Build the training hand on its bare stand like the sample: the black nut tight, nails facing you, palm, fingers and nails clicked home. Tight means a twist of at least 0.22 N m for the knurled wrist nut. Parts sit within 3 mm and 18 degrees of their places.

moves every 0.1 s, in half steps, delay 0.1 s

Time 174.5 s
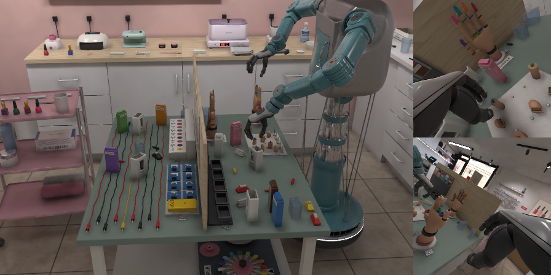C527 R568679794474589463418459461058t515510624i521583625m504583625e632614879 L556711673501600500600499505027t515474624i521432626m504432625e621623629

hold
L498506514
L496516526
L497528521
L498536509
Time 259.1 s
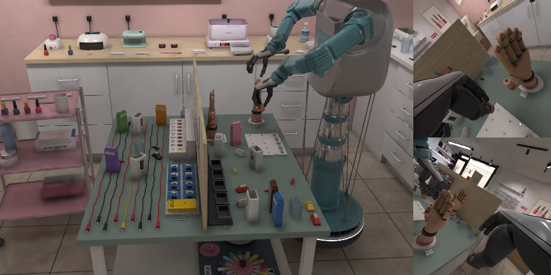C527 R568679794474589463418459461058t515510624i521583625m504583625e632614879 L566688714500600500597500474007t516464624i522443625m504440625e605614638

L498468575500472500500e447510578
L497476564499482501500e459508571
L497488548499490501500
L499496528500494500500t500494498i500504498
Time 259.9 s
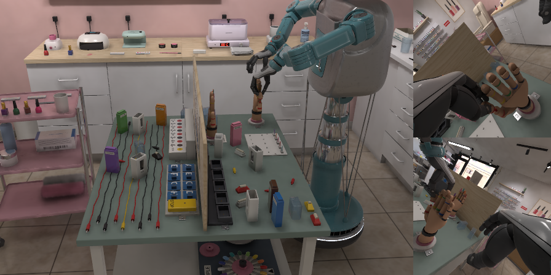C527 R568679794474589463418459461058t515510624i521583625m504583625e632614879 L566682731500600500600500494008t515465624i521443625m504440625e593618658

hold
L500502500499504501500
L501504501497508503500
L503508503498512506500
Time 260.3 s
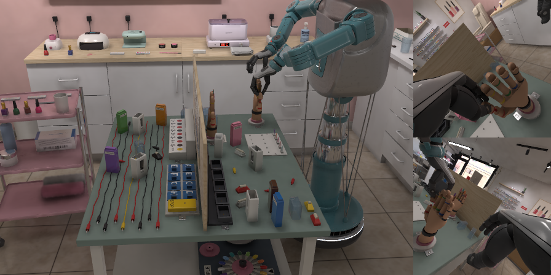C527 R568679794474589463418459461058t515510624i521583625m504583625e632614879 L566683731499600499600501492008t515465624i521443625m504440625e593618658

L503512503496514507500
L503514503496516507500
L503512503498514506500
L503512503499510504500
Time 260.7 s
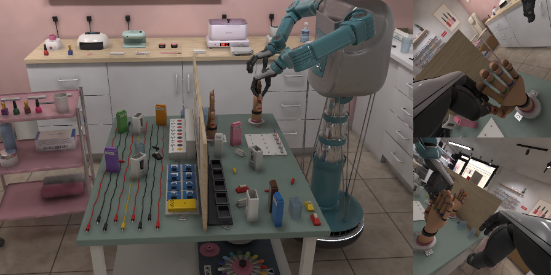C527 R568679794474589463418459461058t515510624i521583625m504583625e632614879 L566685732494600497598505481008t515465624i521443625m504441625e593619657

L501510501
hold
L500504500
Lt500493498i500505498m501504498
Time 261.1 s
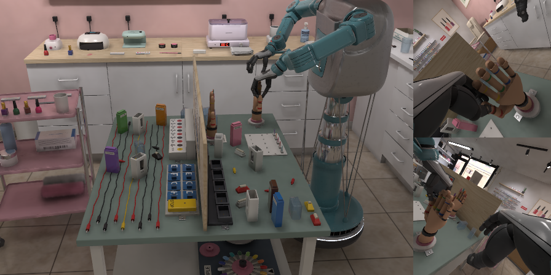C527 R568679794474589463418459461058t515510624i521583625m504583625e632614879 L566686732492600497597507479008t515465624i521443625m504441625e594620657

Lt500491498
Lt501490497i500506498
L501504499t501485495i499509497m500506497
L500508500t501484494i499510496
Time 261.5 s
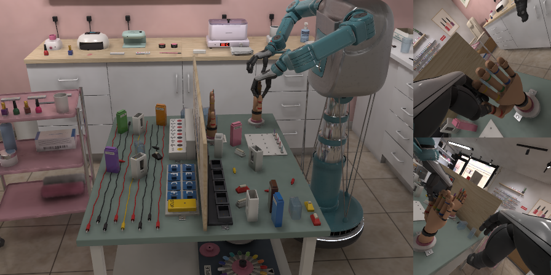C527 R568679794474589463418459461058t515510624i521583625m504583625e632614879 L566686732492600497597507479007t515464624i521444625m504441625e594620657

L499512499t501483494m500507497
L500516497
L501522496i499509497e500504503
L502528494
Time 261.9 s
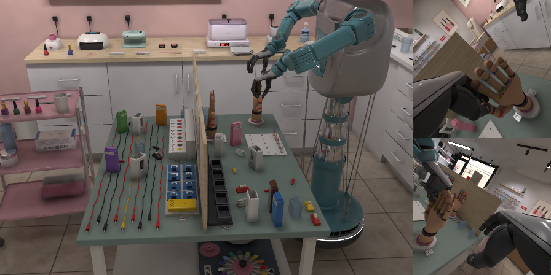C527 R568679794474589463418459461058t515510624i521583625m504583625e632614879 L566687733492600498597507478007t515464624i521445624m504441624e594620657

L501530493
L501534490t502483494i499510496m500505499
L502530491
hold
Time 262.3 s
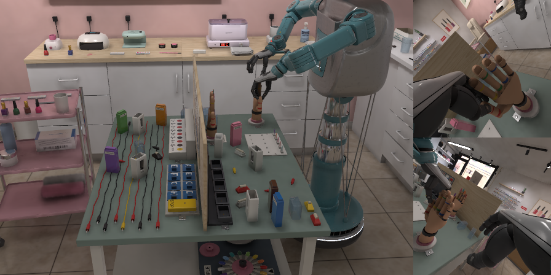C527 R568679794474589463418459461058t515510624i521583625m504583625e632614879 L566688733491600498597508478006t515464624i521445625m503440625e594621657

L501530493
hold
hold
L500518494t501492498i500505498m501503499
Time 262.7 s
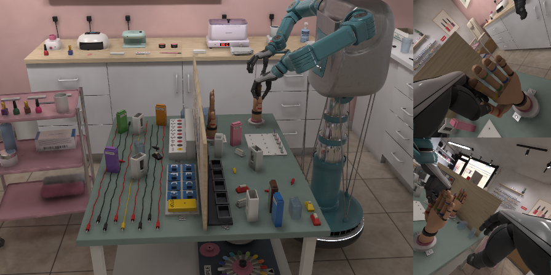C527 R568679794474589463418459461058t515510624i521583625m504583625e632614879 L566688733491600498597508478007t515464624i520444625m503440625e594621657

L498506496t500501500i500501500m500501500
L500504497i500499500m500499500
Lt500502500i500498500m500498500
L500502497t500502500i500498500m500497500
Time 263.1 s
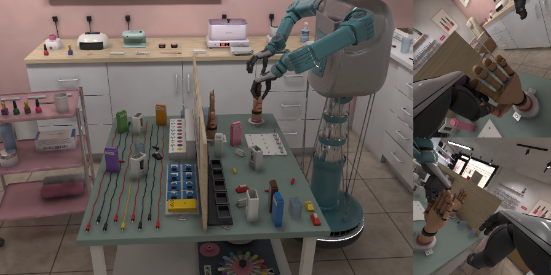C527 R568679794474589463418459461058t515510624i521583625m504583625e632615879 L566688732493600497597507478009t515465624i521443625m503439625e594620657

L500498497t500503500i500497500m500497500
L499490499t500509500i500490500m500493500
L500482500t500509501i500489500m500495500
L500476500t500506501i500492500m501497500
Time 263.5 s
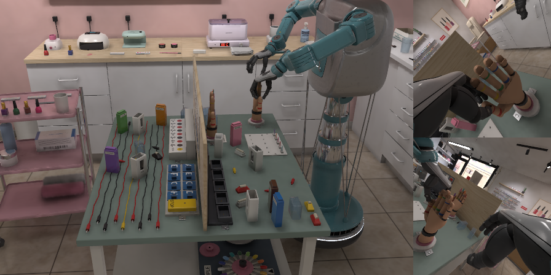C527 R568679794474589463418459461058t515510624i521583625m504583625e632614879 L566687732493600497597507479022t515471624i521436625m503433625e594620657

L500474500t500502500i500498500
L500476500i500501500
L500480500e494482500
L499488501e494486500
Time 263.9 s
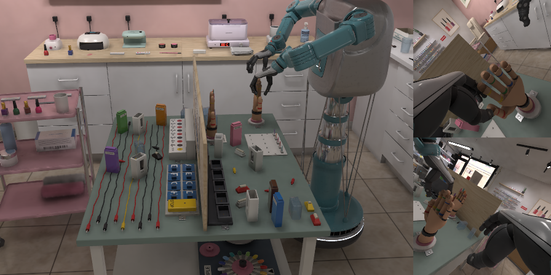C527 R568679794474589463418459461058t515510624i521583625m504583625e632614879 L566682732493600497597507479028t515475624i521432625m504432625e594618656

L499496501
L500500500
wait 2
Lt500501501i500498501m500501500
Lt500509502i499489502m500509494
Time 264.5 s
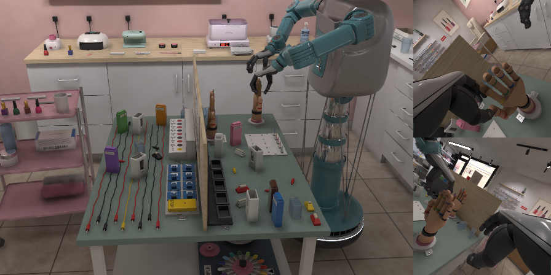C527 R568679794474589463418459461058t515510624i521583625m504583625e632614879 L566681732493600497597507479028t515475624i521432625m504432625e593616657

Lt500522502i497476502m501519478
Lt500531499i495469498m502522461
Lt501528497i496475496m501513460
Lm501505478
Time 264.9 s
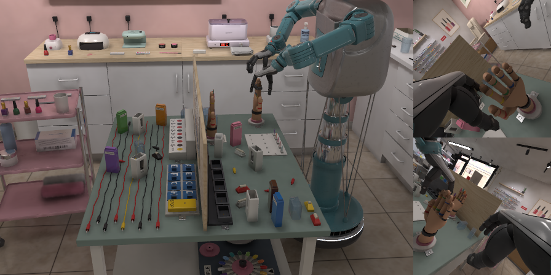C527 R568679794474589463418459461058t515510624i521583625m504583625e632614879 L566681732493600497597507479057t515501626i517403626m505455593e593616657

Lt500507498m501501489
Lm500500495
hold
L501498493t500491501i500505501
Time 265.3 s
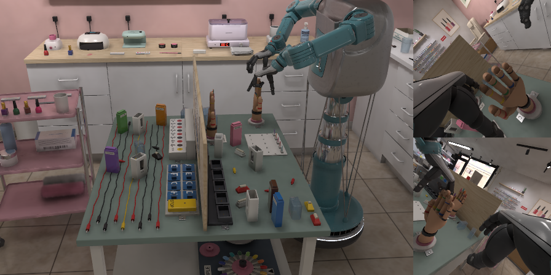C527 R568679794474589463418459461058t515510624i521583625m504583625e632614879 L566681732493600497597507479072t515512623i516394624m506457575e593616657

L507496480t500485502i499511502
L512504460500498500500t500485501i499512501
L518524441500494497500t500488500i500513500
L522542426500492497500t500489500i500511500
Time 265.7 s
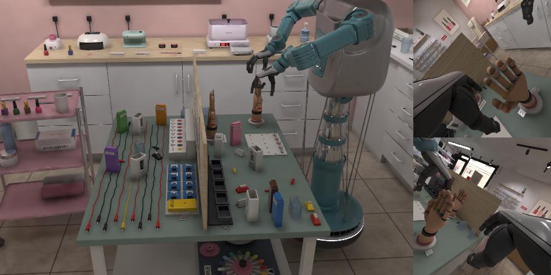C527 R568679794474589463418459461058t515510624i521583625m504583625e632614879 L568681726493600497598507480050t515497625i515407626m506456574e595616653

L525554418501490496500t500488500i500512500e549512439
L526556413503488497500t500488500i500512500e554508439
L526558413503486497500t500490500i500512500e557510444
L526558413501486496500t500491500i500512500e559510448
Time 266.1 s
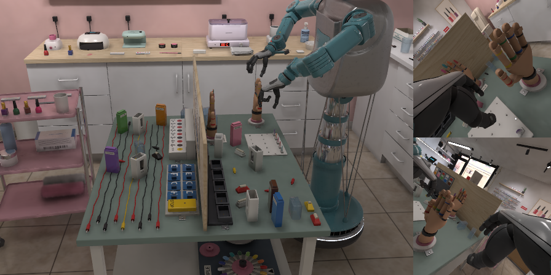C527 R568679794474589463418459461058t515510624i521583625m504583625e632614879 L573692709495600498599504487028t515483625i515422625m506456574e605618640

L524558412501486496500t500491500i500512500e559508454
L524558412503486497500t500490500i500511500e560504457
L526558413503486497500t500496500i500506500e557504462
L525554418501488496500t500495500i500504500e548500470
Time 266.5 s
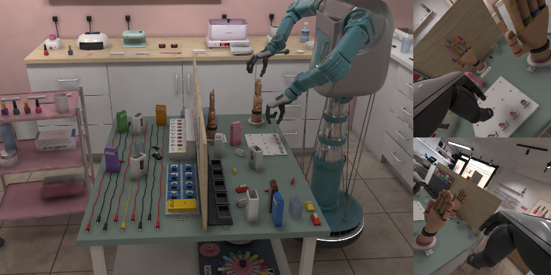C527 R568679794474589463418459461058t515510624i521583625m504583625e632614879 L578705691498600499600502498010t515471625i515436626m506457574e617620630

L522548426500490497500t500497499i500504499
L518538441501494499500t500491497i501510497m500500498
L514530457501496499500t500499500i500499500m500499500
L508518473m500500501
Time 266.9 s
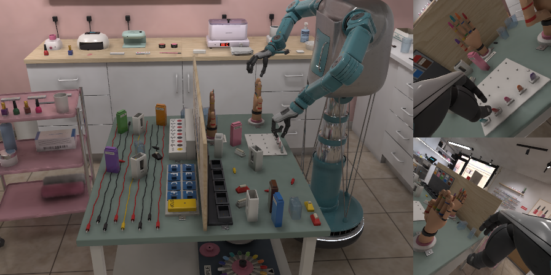C527 R568679794474589463418459461058t515510624i521583625m504583625e632614879 L583714677500600500600500504000t515465623i516444624m506456573e627620624

Li499495501m500500501
L500502497
hold
hold
L499506513
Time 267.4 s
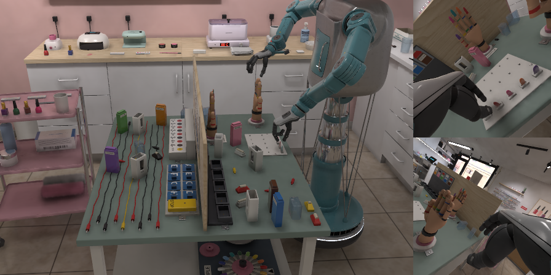C527 R568679794474589463418459461058t515510624i521583625m504583625e632614879 L583716674500600500600500504006t515468625i515439625m506456574e629620623

L499514523500498503500
L498518520
L499518510500500500500
L499512504
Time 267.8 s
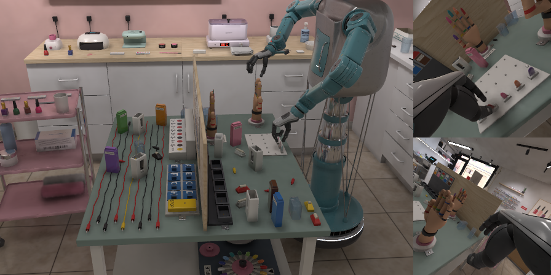C527 R568679794474589463418459461058t515510624i521583625m504583625e632614879 L583718678499600500600501505006t515468625i515439625m506456574e627623626

L500504503
hold
hold
Lt500494500i501504501
hold
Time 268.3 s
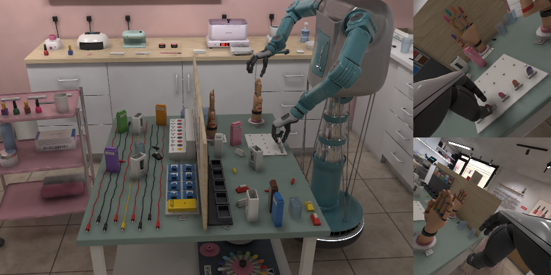C527 R568679794474589463418459461058t515510624i521583625m504583625e632614879 L583719678500600500600500505005t515468625i515439625m506456574e626624626

Lt500494500i501505500
Lt500495500i501507500
Lt499495500i500506500
Lt500497499i500503499
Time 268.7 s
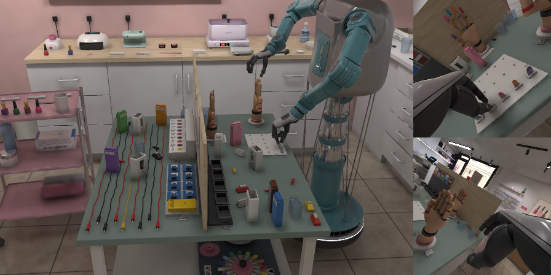C527 R568679794474589463418459461058t515510624i521583625m504583625e632614879 L583719678500600500600500505000t515461625i517445626m506456574e626624626

L500492500t501493497i501507497m500500499
L500478503t502488495i502511495m500500497
L497458513t502484494i502510495e494480495
L495444527499500501500m500500497e489480498
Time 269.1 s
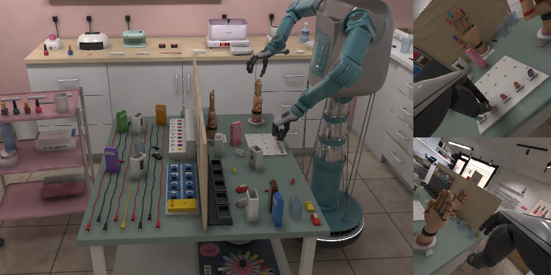C527 R568679794474589463418459461058t515510624i521583625m504583625e632614879 L583716679500600500600500505000t515462625i517450625m506456572e627623626

L491432543500498503500m500500497e482482503
L489424555500498503500t502487495i502512495m500500497
L486418565499498504500
L486418567499498504500t502489496m500500497
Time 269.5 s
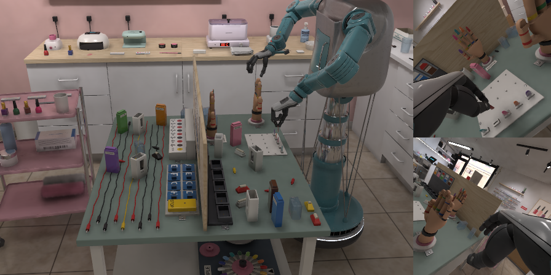C527 R568679794474589463418459461058t515510624i521583625m504583625e632614879 L581702688498600500600502506000t515458624i517447626m506456569e623619626

L487418569499498504500e447492533
L487418569500496506500m500500497e440490541
L487418569500496506500e439490548
L487418569499496504500m500500497e437488554
